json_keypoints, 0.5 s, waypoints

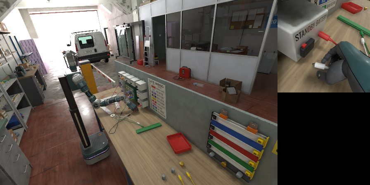R 564 -522 878, 41 4 -91, 20 -98 5, 11, tips 15 28 124, 15 66 126, 6 43 74, -10 40 66, -21 39 60. Base. Camera 12 -1770 1763, 39 81 -44, 87 -48 -11
{"arm": {"points": [515.5, -526.7, 987.1, 561.4, -506.8, 876.9, 567.6, -537.4, 878.4], "thumb": [15.0, 28.3, 124.2], "index": [15.0, 65.8, 125.6], "middle": [6.2, 43.2, 74.2], "ring": [-9.7, 40.3, 66.1], "little": [-21.3, 39.1, 59.7]}, "base": [0.0, 0.0, 0.000]}

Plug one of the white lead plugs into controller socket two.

{"arm": {"points": [509.3, -534.2, 982.3, 560.4, -512.9, 875.2, 565.5, -534.9, 875.7], "thumb": [15.0, 33.3, 124.2], "index": [16.1, 58.1, 125.7], "middle": [6.1, 43.4, 74.7], "ring": [-9.8, 39.7, 66.1], "little": [-21.6, 39.1, 59.8]}, "base": [0.1, 0.0, 0.000]}
